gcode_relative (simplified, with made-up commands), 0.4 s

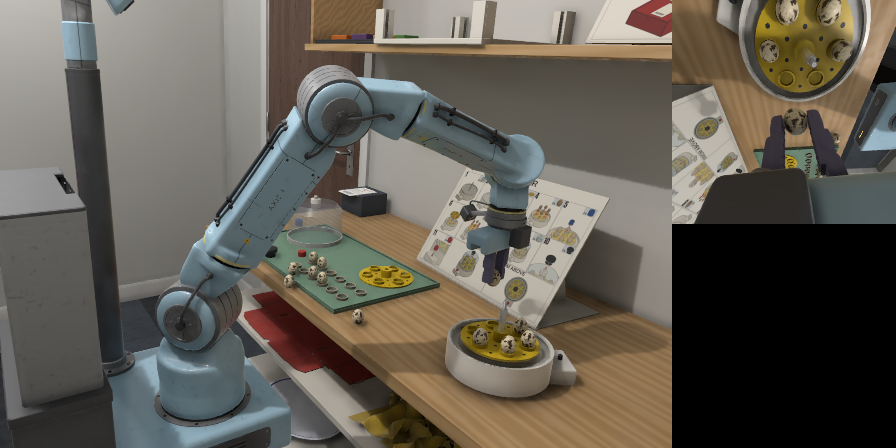R 522 -230 162, -1 1 -100, -99 -13 0, 24. Base. Camera -207 -810 514, 53 80 -30, 84 -54 4

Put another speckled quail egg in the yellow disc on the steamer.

G91 G1 X3.8 Y-8.1 Z2.7 A0.1 B-0.3 C-1.5 S21.6
